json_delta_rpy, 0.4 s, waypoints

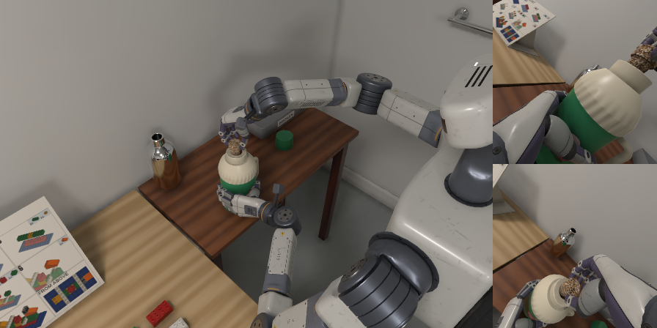R 614 25 265, 0 1 -100, 98 18 0, 28, tips 14 26 124, 24 70 126, 4 68 126, -12 61 121, -27 63 109. L 610 26 87, 81 -54 -25, -56 -83 -2, 96, tips 18 13 122, 23 -109 122, 6 -108 125, -11 -107 122, -28 -105 102. Base. Camera 8 562 1010, 51 -48 -72, -71 -70 -3

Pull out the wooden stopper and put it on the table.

{"right": {"position": {"x": 0.6, "y": -0.5, "z": 4.6}, "rotation": {"roll": 0.0, "pitch": 0.1, "yaw": 0.0}, "grip": 0.14, "thumb": {"thumb_x": 5.8, "thumb_y": 34.8, "thumb_z": -14.9}, "index": {"index_x": -4.7, "index_y": -25.1, "index_z": -8.0}, "middle": {"middle_x": 1.3, "middle_y": -13.3, "middle_z": -5.0}, "ring": {"ring_x": 0.0, "ring_y": -0.1, "ring_z": 0.0}, "little": {"little_x": 0.1, "little_y": 0.0, "little_z": 0.0}}, "left": {"position": {"x": -1.0, "y": 0.2, "z": -6.1}, "rotation": {"roll": -0.5, "pitch": 0.9, "yaw": 0.0}, "grip": 0.95, "thumb": {"thumb_x": -3.9, "thumb_y": -42.1, "thumb_z": 1.0}, "index": {"index_x": -1.9, "index_y": 33.9, "index_z": 4.9}, "middle": {"middle_x": -0.3, "middle_y": 24.9, "middle_z": 0.9}, "ring": {"ring_x": 0.2, "ring_y": 16.0, "ring_z": 3.0}, "little": {"little_x": 0.0, "little_y": 0.1, "little_z": 0.0}}}
